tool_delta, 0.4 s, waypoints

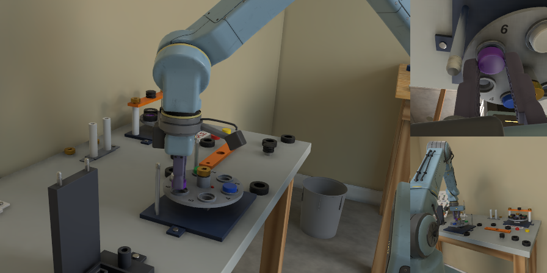R -29 295 638, 0 100 1, 7 -1 100, 23. Base. Camera 367, 2 32 95, 100 -5 0

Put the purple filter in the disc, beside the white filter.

R499501504500500500495 B500500500
